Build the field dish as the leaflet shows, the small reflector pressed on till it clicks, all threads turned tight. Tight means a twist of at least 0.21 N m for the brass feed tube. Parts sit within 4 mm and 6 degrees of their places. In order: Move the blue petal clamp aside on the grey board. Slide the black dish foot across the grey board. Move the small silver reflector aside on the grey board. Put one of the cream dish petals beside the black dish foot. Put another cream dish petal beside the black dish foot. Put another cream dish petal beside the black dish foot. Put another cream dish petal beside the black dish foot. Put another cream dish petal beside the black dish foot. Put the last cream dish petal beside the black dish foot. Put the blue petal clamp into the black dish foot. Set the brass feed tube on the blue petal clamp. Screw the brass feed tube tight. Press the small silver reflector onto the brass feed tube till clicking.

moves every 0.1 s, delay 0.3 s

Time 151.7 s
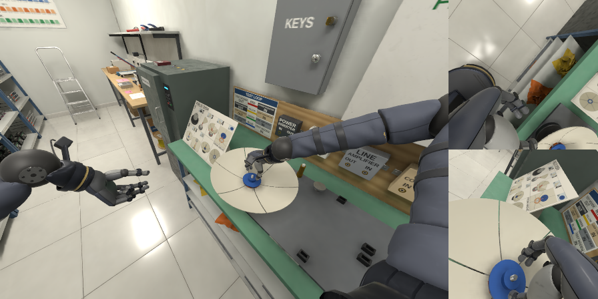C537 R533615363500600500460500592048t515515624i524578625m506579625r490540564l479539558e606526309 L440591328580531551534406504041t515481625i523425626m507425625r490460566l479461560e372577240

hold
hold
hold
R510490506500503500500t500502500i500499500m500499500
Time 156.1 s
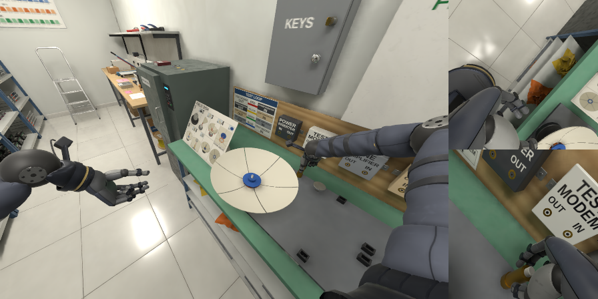C537 R604638392500600500559500581022t515528625i524565625m506564626r490540566l479539559e610541311 L440591328580531551534406504041t515481625i523425626m507425625r490460566l479461560e372577240

Rt500503499i500499499m500498499
Rt501511497i499497498m500494498r500500499l500500499
Rt501518495i499494497m500491497r500500497l500500498
Rt501515496l501500497
Ri499493498r500500497
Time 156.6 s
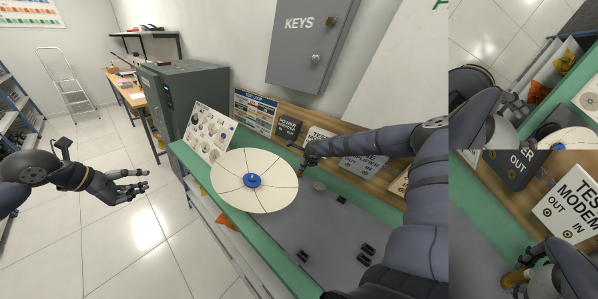C537 R604638392500600500559500581021t515525625i524560626m506562625r490540566l479539559e610541311 L440591328580531551534406504041t515481625i523425626m507425625r490460566l479461560e372577240

Rr500500497l501501497
Rr500500497
Rr500500497l500500498
Rr500500497l500500498
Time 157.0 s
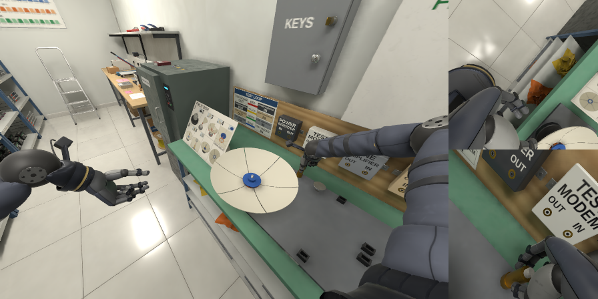C537 R604639392500600500559500581018t515528624i524560625m506560625r490540563l480539556e610541311 L440591328580531551534406504041t515481625i523425626m507425625r490460566l479461560e372577240

R500497499
R499487499
R498474499500498500500r500501498l500501499
R494462497500495500500
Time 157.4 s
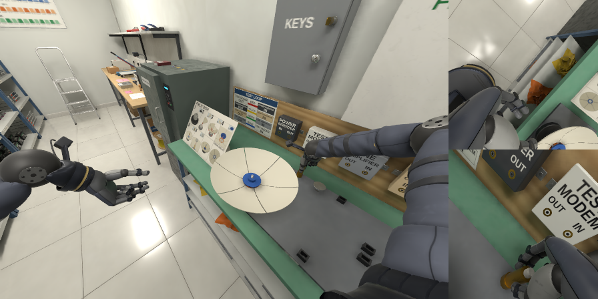C537 R604639392500600500559500581018t515528624i524560625m506560625r490540559l479539554e610541311 L440591328580531551534406504041t515481625i523425626m507425625r490460566l479461560e372577240

R489454494500492500500t501515496l500501499
R486451491500489500500t501517495i498492497m499491496r499501499l500501499
R483453489500487500500t501519495i498491497m499490496
R477456487500486500500t502520494r499502499
